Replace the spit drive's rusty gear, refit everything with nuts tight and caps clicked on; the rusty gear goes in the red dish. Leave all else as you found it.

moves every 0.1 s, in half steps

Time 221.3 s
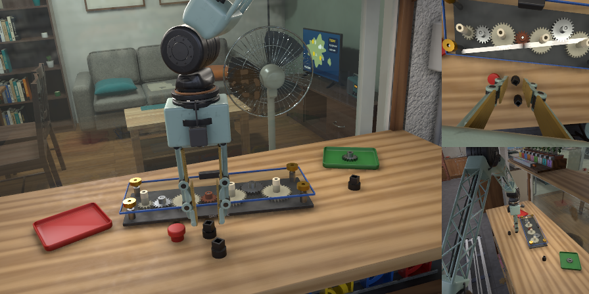C522 R485608439500600500600500498044e565443405

R446456521500568500500
R425470531500570500500
R413486537500568500500
R409496540500568500500
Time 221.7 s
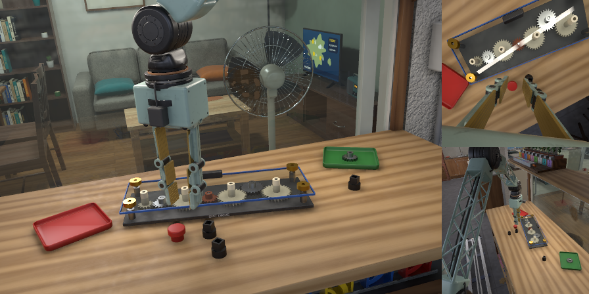C522 R471600444501600500587499450044e560448407

R407502540502570501500
R407504540501570503500
R409504537502568504500
R416504537502568504500
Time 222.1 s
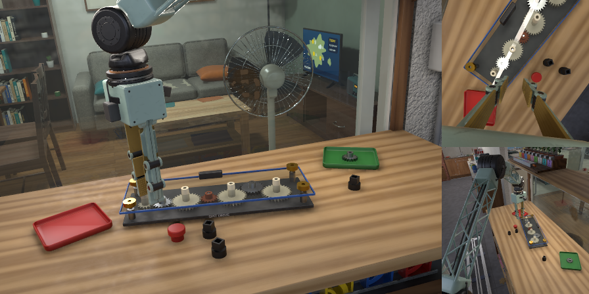C522 R452600452502600499551498414044e549464412

R430504527502568504500
R448504522502564504500
R470506511502540504500
R489510505502516504500
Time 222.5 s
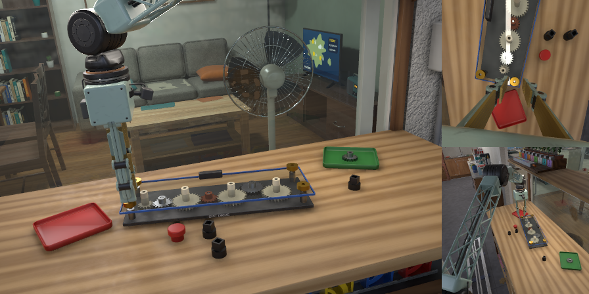C522 R441601457502600499512499401044e542475415

R499508502
R500506500
R500504500
hold
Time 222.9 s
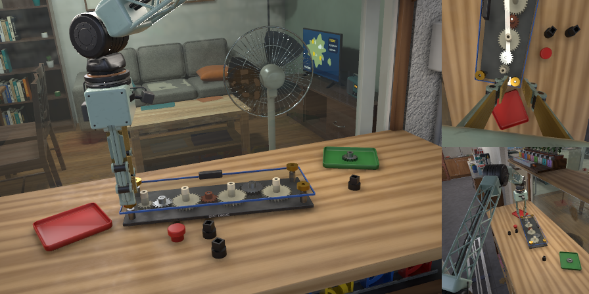C522 R441602457500600500510500401044e542475415

hold
hold
hold
R499510502
R497518501
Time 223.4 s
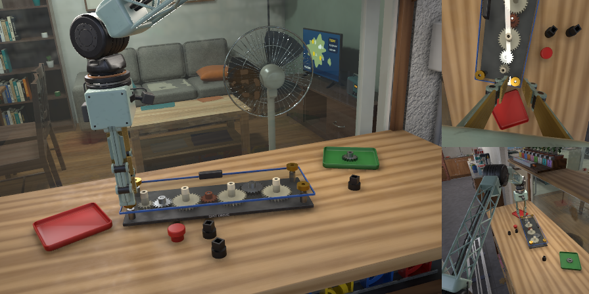C522 R440603457500600500510500401044e542475415

R497522501
R500518500
R500512500
R500508500
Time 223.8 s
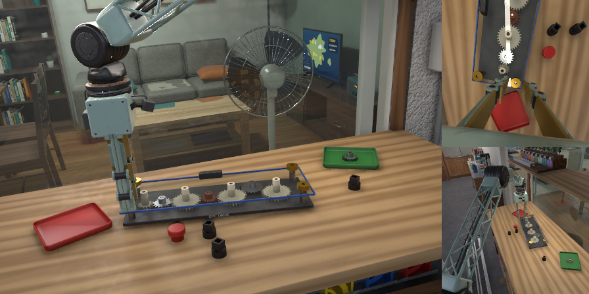C522 R440606457500600500510500401044e541477415

hold
R500500500500500500460
R500500500500500500460
R500500500500500500460
